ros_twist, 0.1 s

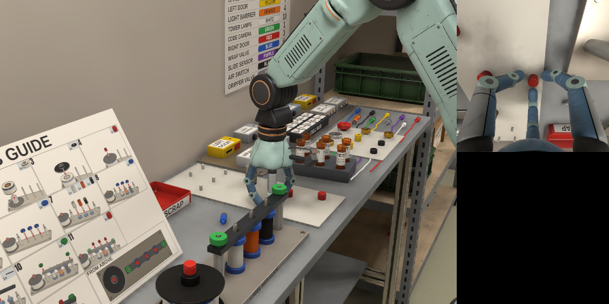R 428 -100 23, 0 0 -100, 48 88 1, 33, tips 0 -25 147, 21 12 146, -21 12 146. Base. Camera -57 858 543, 49 -80 -35, -85 -52 0

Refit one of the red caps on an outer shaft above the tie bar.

twist: {linear: {x: 0.000, y: 0.000, z: 0.000}, angular: {x: 0.00, y: 0.00, z: 0.00}}
gripper: {position: 0.031}
thumb: {thumb_x: 0.000, thumb_y: 0.029, thumb_z: 0.008}
index: {index_x: -0.022, index_y: -0.011, index_z: 0.004}
middle: {middle_x: 0.016, middle_y: -0.011, middle_z: 0.004}
cmd_vel: {linear: {x: 0.000, y: 0.000}, angular: {z: 0.00}}
